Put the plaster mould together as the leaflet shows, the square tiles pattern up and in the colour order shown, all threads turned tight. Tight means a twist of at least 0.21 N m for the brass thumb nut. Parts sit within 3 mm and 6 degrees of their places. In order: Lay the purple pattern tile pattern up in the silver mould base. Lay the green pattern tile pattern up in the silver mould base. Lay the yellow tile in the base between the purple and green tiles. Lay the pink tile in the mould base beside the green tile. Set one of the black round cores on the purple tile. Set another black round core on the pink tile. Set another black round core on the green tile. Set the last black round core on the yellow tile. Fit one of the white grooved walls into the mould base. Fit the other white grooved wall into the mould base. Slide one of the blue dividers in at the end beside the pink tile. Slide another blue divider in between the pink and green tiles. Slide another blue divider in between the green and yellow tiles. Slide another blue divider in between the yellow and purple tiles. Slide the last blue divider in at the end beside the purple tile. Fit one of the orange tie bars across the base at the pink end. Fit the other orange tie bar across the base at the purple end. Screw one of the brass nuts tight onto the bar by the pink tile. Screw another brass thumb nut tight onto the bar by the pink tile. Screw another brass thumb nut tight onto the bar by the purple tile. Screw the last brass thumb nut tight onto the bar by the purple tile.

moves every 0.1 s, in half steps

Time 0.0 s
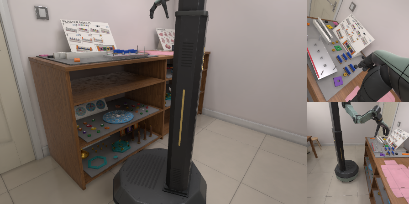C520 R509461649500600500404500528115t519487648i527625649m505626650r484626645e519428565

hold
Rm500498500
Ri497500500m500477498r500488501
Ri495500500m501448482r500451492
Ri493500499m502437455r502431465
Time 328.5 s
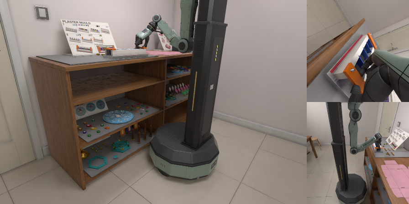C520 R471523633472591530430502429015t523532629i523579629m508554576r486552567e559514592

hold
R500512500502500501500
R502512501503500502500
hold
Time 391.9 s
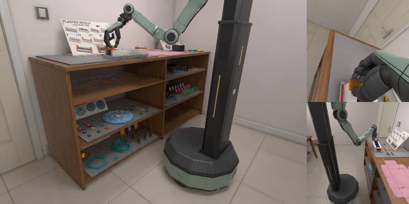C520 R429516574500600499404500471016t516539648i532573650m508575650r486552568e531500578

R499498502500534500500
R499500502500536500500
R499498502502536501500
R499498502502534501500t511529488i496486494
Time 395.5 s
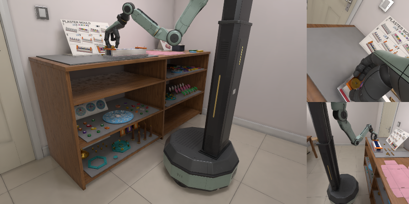C520 R428515574499600500408500540036t519529649i531584650m508583650r486548580e533501569

R500478500
R500462500
R498452503499496497500
R487464513499484497500
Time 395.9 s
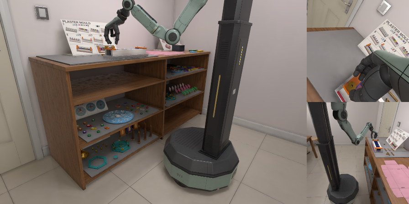C520 R428508574500600500408500539036t519529649i531583650m508583650r486548580e529499569

R477484523500474500500
R475500527500468500500
R474504529500466500500
R474506529500466500500
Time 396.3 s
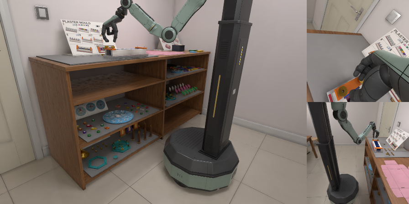C520 R423507580501600500401501516036t519529649i531583650m508583650r486548580e525496574

R472504528499468502500
R475504527499468502500
R475504527499468502500
R476504525500472500500
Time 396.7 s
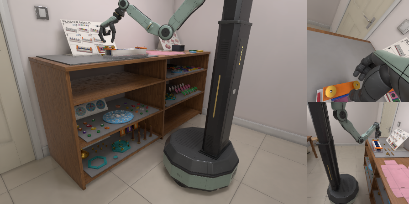C520 R417508586501600500400501491036t519529649i531583650m508583650r486548580e520492581

R481504521500476500500
R487502513499482502500
R491500511499488502500
hold
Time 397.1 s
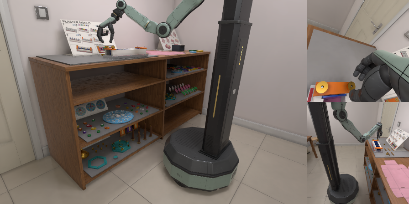C520 R414508589500600500403500476036t519529649i531583650m508583650r486548580e517489585

R499500502
R500500500500500500500
hold
R500500500
R501502498
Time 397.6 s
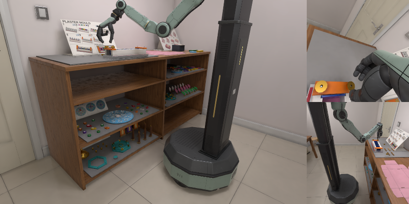C520 R413508589500600500403500476036t519529649i531583650m508583650r486548580e517488585

R501506498500498500500
R501510498
R501514498
R500516500
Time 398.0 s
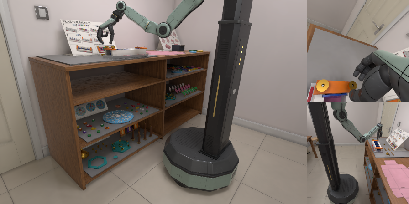C520 R414511589500600500403500475036t519529649i531583650m508583650r486548580e517489585

R500516500
R502516501
R500514500
R500512500
